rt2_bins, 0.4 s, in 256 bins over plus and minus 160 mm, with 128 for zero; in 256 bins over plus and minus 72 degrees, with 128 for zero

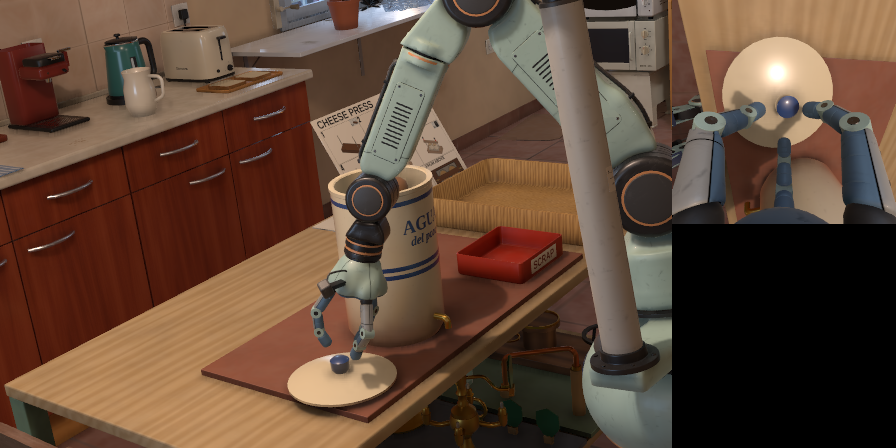R 371 259 84, 19 20 -96, 92 -38 10, 51, tips 0 -33 147, 28 16 147, -30 18 147. Base. Camera -758 1313 814, 69 -65 -32, -71 -69 -13

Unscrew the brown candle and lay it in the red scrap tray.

0 127 125 192 129 132 118 189 128 132 128 125 125 128 132 125 128 128 128 128
